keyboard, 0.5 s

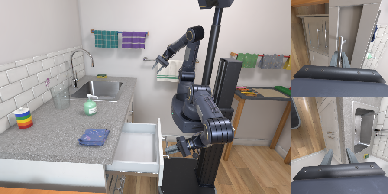R 97 336 1404, -58 82 3, -82 -58 3, 45. L 149 655 753, -91 42 4, -42 -91 2, 12. Base. Camera 1451, 1 39 92, 100 -3 0

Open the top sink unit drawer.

L> d19 s1 x11
